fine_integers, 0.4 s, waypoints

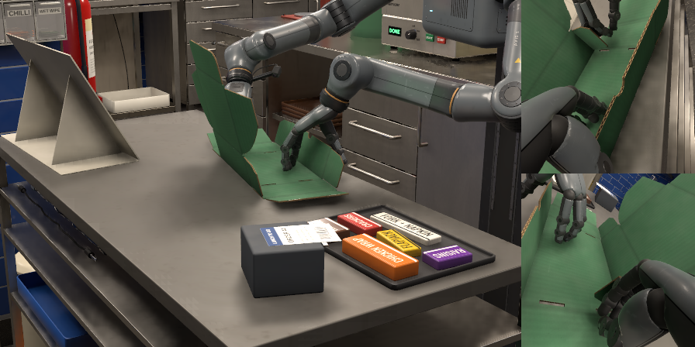R 576 -155 878, 3 16 -99, 47 87 15, 0, tips 18 43 119, 25 58 123, 6 61 123, -14 60 121. L 471 57 867, -11 9 -99, -82 56 14, 96, tips 17 13 122, 29 -106 124, 6 -108 124, -18 -107 121. Base. Camera 1138 1727 1404, -29 -91 -30, -95 31 -1
57646,-15514,87770,-7534,-30337,-2520,34,1789,4265,11946,2453,5812,12328,560,6086,12312,-1378,6049,12116,47128,5678,86698,14332,-27313,-2034,9600,1714,1305,12183,2904,-10579,12356,560,-10808,12447,-1802,-10724,12064,0,0,0

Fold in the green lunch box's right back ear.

57711,-10827,88534,-5379,-31092,-1457,0,2157,6681,10758,2348,4148,11657,560,5168,12011,-1361,5664,12117,46980,5820,85825,14169,-27071,-2508,9600,1697,1251,12215,2875,-10571,12389,560,-11063,12520,-1750,-10714,12067,6,0,0
